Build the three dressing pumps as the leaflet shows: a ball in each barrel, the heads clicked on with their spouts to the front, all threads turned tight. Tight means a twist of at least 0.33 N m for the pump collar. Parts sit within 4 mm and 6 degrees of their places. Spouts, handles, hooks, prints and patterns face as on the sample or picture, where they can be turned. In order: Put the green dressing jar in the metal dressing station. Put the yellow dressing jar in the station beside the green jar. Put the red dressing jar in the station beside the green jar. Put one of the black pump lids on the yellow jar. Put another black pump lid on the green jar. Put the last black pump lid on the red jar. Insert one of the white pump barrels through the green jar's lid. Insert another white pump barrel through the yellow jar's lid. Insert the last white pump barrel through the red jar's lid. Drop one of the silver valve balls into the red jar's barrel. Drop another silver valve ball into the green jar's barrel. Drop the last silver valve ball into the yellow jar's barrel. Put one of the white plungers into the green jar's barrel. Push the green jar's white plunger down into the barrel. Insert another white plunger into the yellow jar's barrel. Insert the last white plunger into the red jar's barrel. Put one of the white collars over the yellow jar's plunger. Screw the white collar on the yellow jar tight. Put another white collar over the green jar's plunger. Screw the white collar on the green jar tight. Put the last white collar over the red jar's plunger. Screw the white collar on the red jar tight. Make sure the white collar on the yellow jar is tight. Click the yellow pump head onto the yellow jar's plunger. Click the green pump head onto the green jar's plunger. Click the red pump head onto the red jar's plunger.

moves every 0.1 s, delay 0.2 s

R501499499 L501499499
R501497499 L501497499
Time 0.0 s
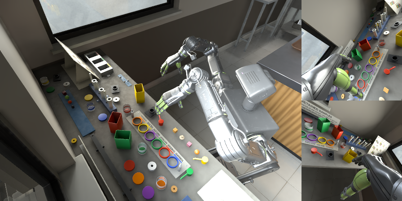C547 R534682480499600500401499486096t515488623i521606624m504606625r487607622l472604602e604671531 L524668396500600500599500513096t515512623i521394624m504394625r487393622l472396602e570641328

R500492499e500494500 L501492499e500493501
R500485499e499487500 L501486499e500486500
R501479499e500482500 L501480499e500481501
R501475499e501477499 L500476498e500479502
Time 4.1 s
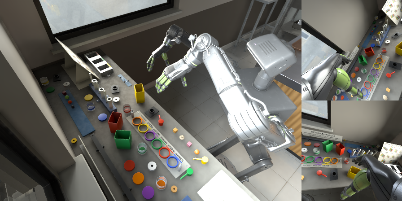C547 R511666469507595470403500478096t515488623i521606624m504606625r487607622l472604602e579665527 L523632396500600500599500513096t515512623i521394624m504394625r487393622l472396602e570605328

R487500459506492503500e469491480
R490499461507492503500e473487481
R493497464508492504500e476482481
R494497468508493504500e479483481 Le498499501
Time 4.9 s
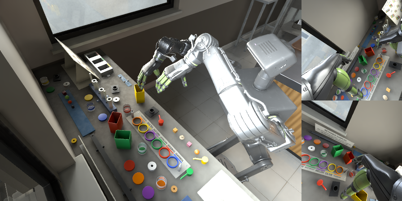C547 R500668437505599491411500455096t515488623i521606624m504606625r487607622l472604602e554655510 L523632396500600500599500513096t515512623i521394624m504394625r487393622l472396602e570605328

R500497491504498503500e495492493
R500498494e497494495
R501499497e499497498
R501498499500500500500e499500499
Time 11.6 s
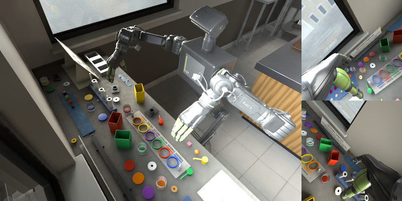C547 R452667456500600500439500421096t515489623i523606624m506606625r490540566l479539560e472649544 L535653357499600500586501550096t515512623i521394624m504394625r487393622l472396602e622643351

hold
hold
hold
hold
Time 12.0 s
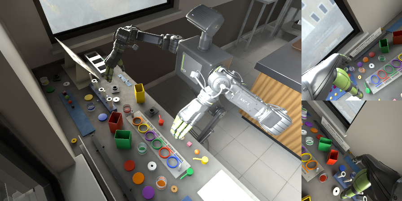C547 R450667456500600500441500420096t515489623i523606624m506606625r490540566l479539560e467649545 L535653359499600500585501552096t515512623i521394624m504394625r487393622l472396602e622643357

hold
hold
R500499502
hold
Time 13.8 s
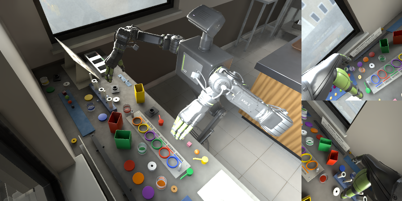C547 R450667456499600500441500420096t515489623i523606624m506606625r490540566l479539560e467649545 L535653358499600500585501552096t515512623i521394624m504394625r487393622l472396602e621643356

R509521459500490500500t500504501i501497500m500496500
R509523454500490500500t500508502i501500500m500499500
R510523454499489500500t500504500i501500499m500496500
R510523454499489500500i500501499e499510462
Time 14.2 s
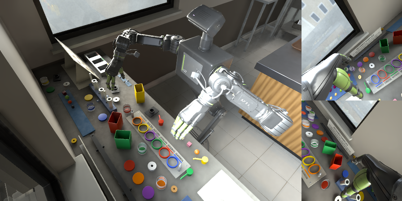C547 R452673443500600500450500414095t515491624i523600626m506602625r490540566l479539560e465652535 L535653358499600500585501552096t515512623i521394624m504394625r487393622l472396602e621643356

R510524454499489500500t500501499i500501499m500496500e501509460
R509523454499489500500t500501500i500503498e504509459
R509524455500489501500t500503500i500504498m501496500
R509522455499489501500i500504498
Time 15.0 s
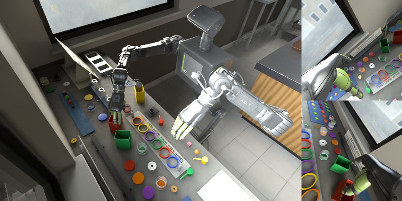C547 R460695400500600500481500402081t515499624i523596627m507595625r490540566l479539560e468661499 L535653358499600500585501552096t515512623i521394624m504394625r487393622l472396602e622643356

R504516482499496501500t500510499i500497500m500494499r500500498l500501498
R501508493499498501500t500494499i500498499m500502500r500500501l500500501
R500502500t500491499i500498498l500500501
Ri500500498
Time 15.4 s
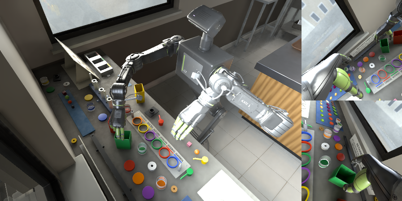C547 R463704385500600500492500400067t515510625i524596627m507588625r490541565l479539559e475665484 L535653358499600500585501552096t515512623i521394624m504394625r487393622l472396602e621643356

hold
R501500502
R500507503499500500500
R499514505498501501500
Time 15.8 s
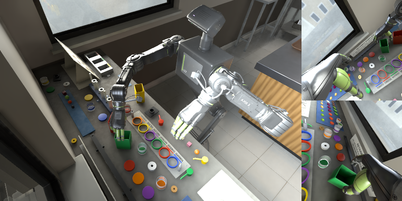C547 R462705385500600500493500400075t515502624i523592625m507592625r490541566l479539560e476666483 L535653358499600500585501552096t515512623i521394624m504394625r487393622l472396602e621643356

R499518504
R500517503t500506500i500494500m500495500
R501512502e501503499
R501506501t500506500i500494500m500495500
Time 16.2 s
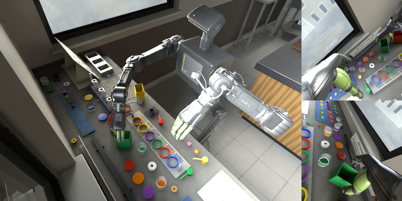C547 R462711386499600498492498400076t515502624i523592625m507592625r490541566l479539560e475669485 L535653358499600500585501552096t515512623i521394624m504394625r487393622l472396602e621643356

Rt500505500i500494500m500495500
Rt500505500i500494500m500495500
R500499502t500505500i500494500m500495500
Rt500504500i500495500m500495500
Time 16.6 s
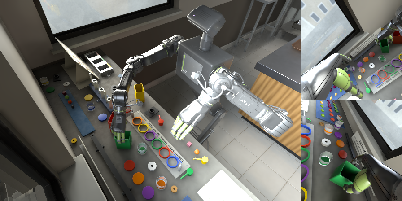C547 R462715386499600498492498400062t515508624i523585625m507586625r490541566l479539560e475670486 L535653358499600500585501552096t515512623i521394624m504394625r487393622l472396602e621643356

Rt500499500i500501500m500495500
Rt500501500i500499500m500499500
Rt500510499i500496500m500497499r500500499l500500499
Rt501518498i500492499m500494498r500500497l500500497
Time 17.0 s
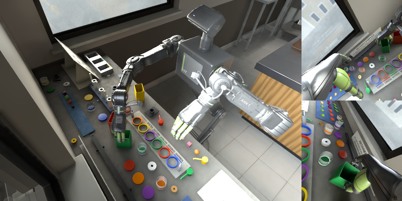C547 R462715386499600498492498400056t515510624i524581625m507581625r490541566l479539560e475670486 L535653358499600500585501552096t515512623i521394624m504394625r487393622l472396602e621643356

Rt501522497i499490499m499491498l501500497
Rr500500497
Rt501522497i499489499m499489498r500500497l501501498
Rl501500498
R501497502t502521497r500500497l500500498
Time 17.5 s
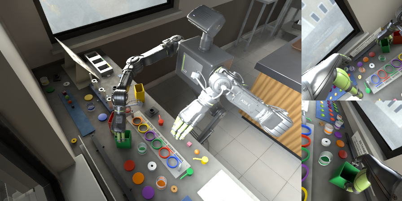C547 R462715386499600498492498400053t515513624i523580625m506581625r490541563l479539557e475671486 L535653358499600500585501552096t515512623i521394624m504394625r487393622l472396602e621643356

R501489502m500490498l500500498
R500478502r500501497l500500498
R499463503
R499452504500501500500i499489499r500501497l500501498
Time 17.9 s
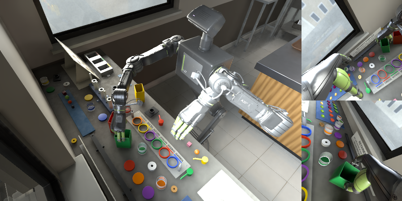C547 R462712386499600498492498400053t515512624i523580625m506580625r490540560l479540554e475670486 L535653358499600500585501552096t515512623i521394624m504394625r487393622l472396602e621643356

R498449509500503500500
R495451516500506500500
R489460528500510500500t501522497r499501499l500501499e489478522
R486469539500513499500
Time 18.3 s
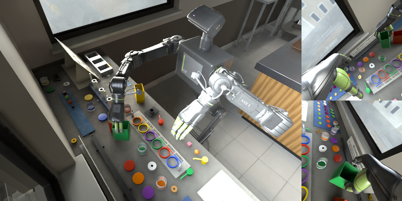C547 R461692388499600498489498401053t515512624i523580625m506580625r490541557l479541552e474661486 L535653358499600500585501552096t515512623i521394624m504394625r487393622l472396602e621643356

R483480546500515499500
R482487548500516500500
R481491549500517500500
R482492549500517499500e492495541
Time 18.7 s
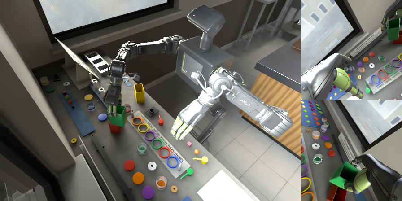C547 R455681405499600498469498405052t515513624i523580625m506580625r490542556l478542551e468654500 L535653358499600500585501552096t515512623i521394624m504394625r487393622l472396602e621643356

R482492549501517499500
R481492549501517500500
R482493549501517500500
R482492549500517500500
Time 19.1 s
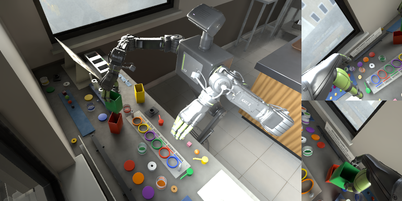C547 R446678426499600499445498416052t515513624i523580625m506580625r490542556l478542551e464652519 L535653358499600500585501552096t515512623i521394624m504394625r487393622l472396602e622642356

R481493549500517499500
R481494549500517499500e505497534
R481495549501517500500e507495534
R482497549501517500500
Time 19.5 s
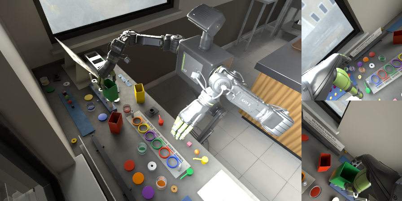C547 R438675448499600498425499434052t515513624i523580625m506580625r490542556l478542551e465652535 L535653358499600500585501552096t515512623i521394624m504394625r487393622l472396602e622642356

R482497549500517500500
R481499549501517500500
R481499549501517500500
R481499549500517500500
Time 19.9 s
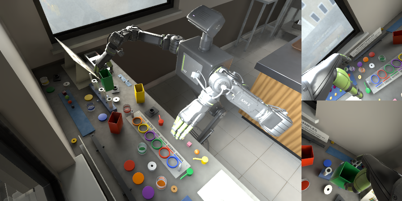C547 R430674469499600499411499455052t515513624i523580625m506580625r490542556l478542551e468652550 L535653358499600500585501552096t515512623i521394624m504394625r487393622l472396602e621643356

R482499549500517500500
R482500548500517500500
R482503548501517500500e511501520
R482507548501517500500e511500518
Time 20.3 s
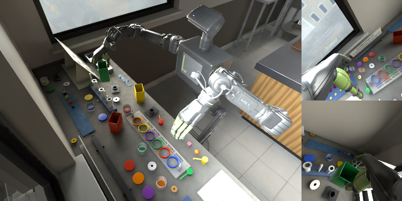C547 R421675491499600499402499480052t515513624i523580625m506580625r490542556l478542551e473653562 L535653358499600500585501552096t515512623i521394624m504394625r487393622l472396602e621643356

R482510547501517500500e511501517
R483511547500517500500
R483511547500517500500
R483512547500517500500
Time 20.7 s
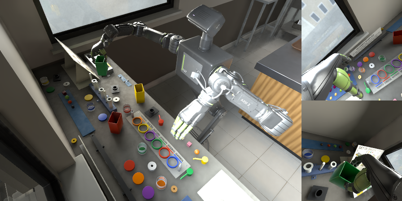C547 R413678512500600500400500506052t515513624i523580625m506580625r490542556l478542551e478654570 L535653358499600500585501552096t515512623i521394624m504394625r487393622l472396602e622643356

R482512546501517501500
R482512546501516500500
R483512546500516500500
R483512546500517501500
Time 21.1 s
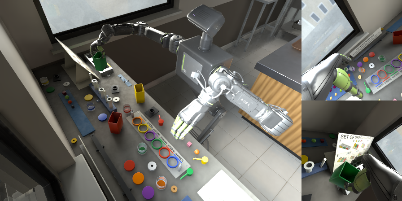C547 R405684533500600500405500531052t515513624i523580625m506580625r490542556l478542551e482656576 L535653359499600500585501552096t515512623i521394624m504394625r487393622l472396602e621643356

R483512546501517501500
R483512546501516500500
R483512546500516500500
R483512546501517501500
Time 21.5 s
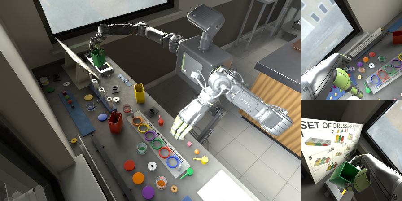C547 R397691553500600500416500554052t515513624i523580625m506580625r490542556l478542551e484657577 L535653359499600500585501552096t515512623i521394624m504394625r487393622l472396602e621643356

R483511545501517501500e491499490
R484510542501515501500e489499487
R488509532501511501500e490501487
R493509521500508500500e492502488
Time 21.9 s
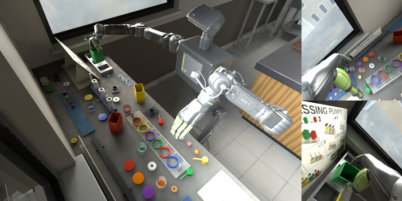C547 R389697574500600500432500574052t515513624i523580625m506580625r490542556l478542551e481658574 L535653359499600500585501552096t515512623i521394624m504394625r487393622l472396602e622643356

R497503509
R500499502501501501500
hold
hold
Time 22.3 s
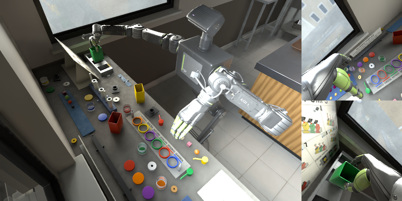C547 R386700582501600500440500580052t515513624i523580625m506580625r490542556l478542551e478658570 L535653359499600500585501552096t515512623i521394624m504394625r487393622l472396602e621643356

Rt500521497r500501500
hold
R502498498
hold
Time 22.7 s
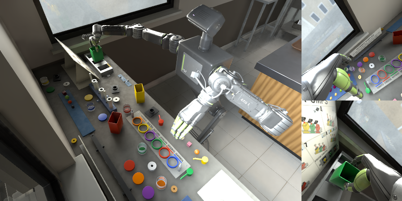C547 R386700582500600501440499580052t515513624i523580625m506580625r490543556l478542551e478658570 L535653359499600500585501552096t515512623i521394624m504394625r487393622l472396602e621643356

hold
R501498499
hold
hold
R502502499499502501500
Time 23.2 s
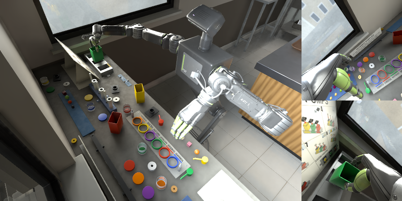C547 R386700581500600501440499580052t514513624i523580625m506580625r490543556l478542551e478658570 L535653359499600500585501552096t515512623i521394624m504394625r487393622l472396602e621643356

R502507499499503502500
R502506500
R502502500
R501500500
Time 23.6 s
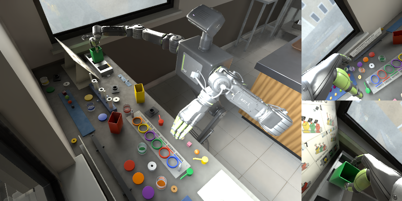C547 R386702581499600500442499581052t514513624i523580625m506580625r490543556l478542551e478659570 L535653359499600500585501552096t515512623i521394624m504394625r487393622l472396602e621643356

R501501500
R502502499
R502503499
R502503500t502521497m500490499
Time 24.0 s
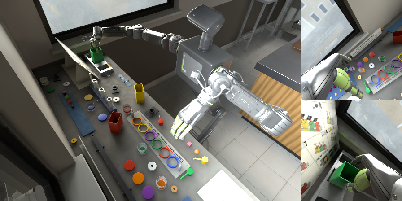C547 R386704581499600500442499581052t514513624i523580625m506580625r490543556l478542551e478659570 L535653359499600500585501552096t515512623i521394624m504394625r487393622l472396602e621643356

hold
hold
hold
hold
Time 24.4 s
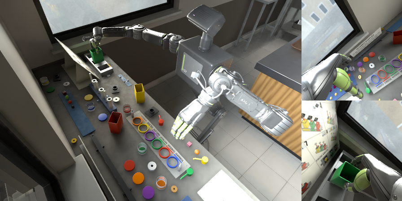C547 R386704581498600500442499581052t515513624i523580625m506581625r490543556l478542551e478659570 L535653359499600500585501552096t515512623i521394624m504394625r487393622l472396602e621643356

R503502501
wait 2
R502499501
R502495501
R502492500
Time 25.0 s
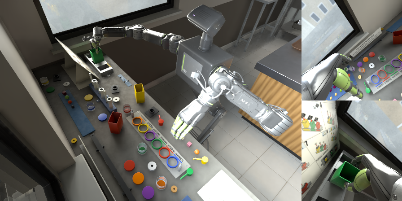C547 R386704581498600500442499581052t515513624i524580625m507581625r490543556l478542551e478659570 L535653359499600500585501552096t515512623i521394624m504394625r487393622l472396602e621643356

R502490500
R502492500
hold
hold
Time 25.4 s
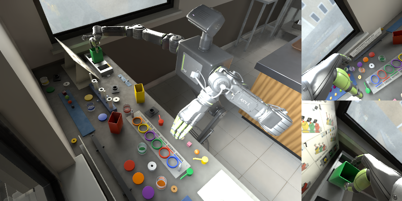C547 R386702581499600500442499581052t515513624i523580625m507581626r490543556l478542551e478659570 L535653359499600500585501552096t515512623i521394624m504394625r487393622l472396602e621643356

hold
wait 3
R499501498502500500500
R496504497504499499500
R497504497
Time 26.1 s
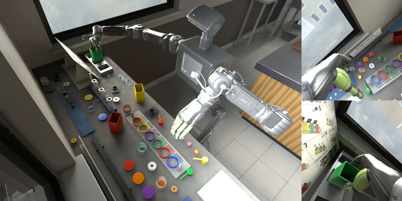C547 R386702581499600500442499581052t515513624i523580625m507581626r490543556l478542551e478659570 L535653359499600500585501552096t515512623i521394624m504394625r487393622l472396602e621643356

R500502499
R502501500
R502501500
R502502500
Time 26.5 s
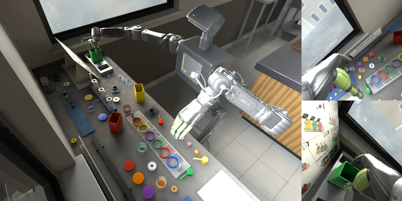C547 R385704580500600504441497581052t515513624i523580625m507581626r490543556l478542551e476659567 L535653359499600500585501552096t515512623i521394624m504394625r487393622l472396602e621643356

R501504500
hold
hold
hold
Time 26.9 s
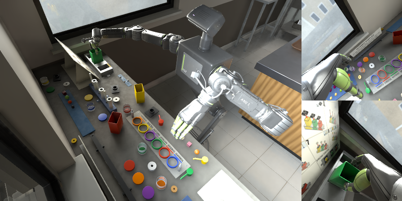C547 R385706580500600503441497581052t515513624i523580625m507580626r490543556l478542551e477660568 L535653359499600500585501552096t515512623i521394624m504394625r487393622l472396602e621643356

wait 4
R502498501
hold
hold
R501498500
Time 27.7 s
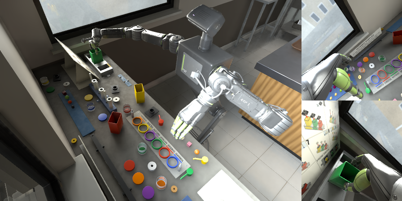C547 R385706581500600503441497581052t515513624i523580625m507580626r490543556l478542551e477660568 L535653359499600500585501552096t515512623i521394624m504394625r487393622l472396602e621643356

R501499500
R501505500
R501511500
R501514500
R501515500
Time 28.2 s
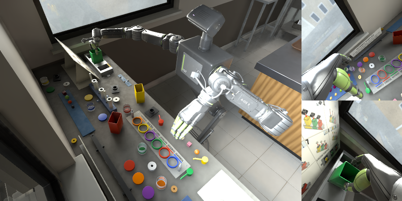C547 R385707581500600503441497581052t515513624i523580625m507580626r490543556l478542551e477660568 L535653359499600500585501552096t515512623i521394624m504394625r487393622l472396602e621643356

R501512500
R501506500
R502502500
hold
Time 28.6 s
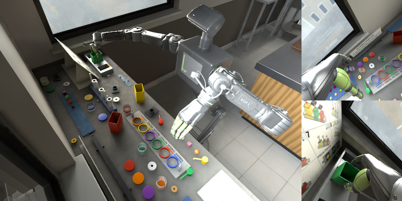C547 R385713581500600503441497581052t515513624i523580625m507580626r490543556l478542551e477663567 L535653359499600500585501552096t515512623i521394624m504394625r487393622l472396602e621643356

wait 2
R501499500t500516498i499491499m500492498
R501498500t500505500i500497500m500497500
Rt500499500i500501500m500501500
Rt500497500i500503500m500503500
Rt500496500i500505500m500505500
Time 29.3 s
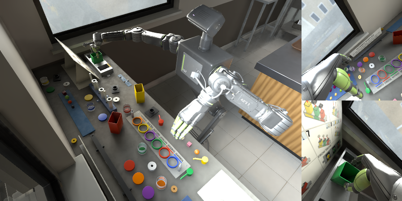C547 R385714581500600503441497581054t515512624i523580626m507581626r490543556l478542551e476663567 L535653359499600500585501552096t515512623i521394624m504394625r487393622l472396602e621643356

Rt500489500i500512500m500512500r500498503l500498504
Rt500492500i500509500m500509499r500497504l500499503
Rm500505499r500498506l501498506
R501497500
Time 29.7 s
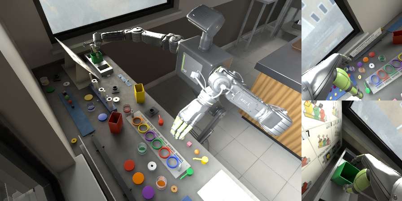C547 R385714581500600504441497581071t515504625i524590626m507590626r490542558l478540553e477663567 L535653359499600500585501552096t515512623i521394624m504394625r487393622l472396602e621643356

R502488500l500500503
R503478498500498500500r500500502l500500502
R511473489500492500500r500500502
R522473479500484499500t500499500i500501500m500501500r500500502
